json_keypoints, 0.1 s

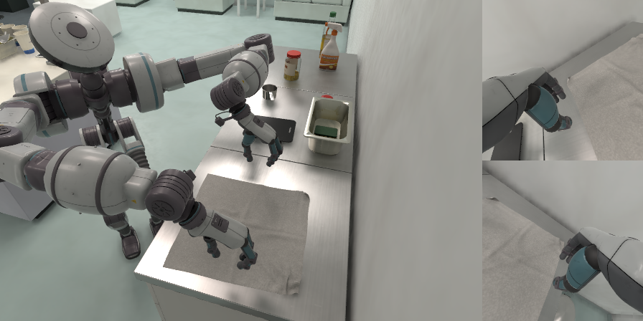R 923 170 110, -1 1 -100, 67 74 0, 49, tips 22 23 154, 30 92 155, 6 92 155. L 640 429 114, 1 -1 -100, -66 -75 0, 48, tips 21 -23 154, 30 -92 154, 6 -92 155. Camera 1319 -7 805, -67 36 -66, 47 88 0
{"right": {"points": [924.2, 168.8, 229.7, 900.5, 144.0, 109.7, 946.4, 195.0, 109.7], "thumb": [21.7, 23.2, 153.6], "index": [29.6, 92.2, 155.0], "middle": [6.0, 92.2, 154.8]}, "left": {"points": [639.4, 430.3, 233.7, 617.6, 403.9, 113.7, 663.0, 455.0, 113.7], "thumb": [21.4, -23.2, 153.6], "index": [30.1, -91.8, 154.4], "middle": [5.8, -92.1, 154.7]}}

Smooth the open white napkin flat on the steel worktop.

{"right": {"points": [924.0, 169.1, 229.6, 900.3, 144.1, 109.6, 946.4, 195.5, 109.6], "thumb": [21.6, 22.9, 152.9], "index": [29.6, 92.3, 154.9], "middle": [6.0, 92.3, 154.8]}, "left": {"points": [639.9, 430.5, 233.7, 618.1, 404.3, 113.7, 663.6, 455.1, 113.7], "thumb": [21.3, -23.4, 153.5], "index": [30.1, -91.5, 154.3]}}
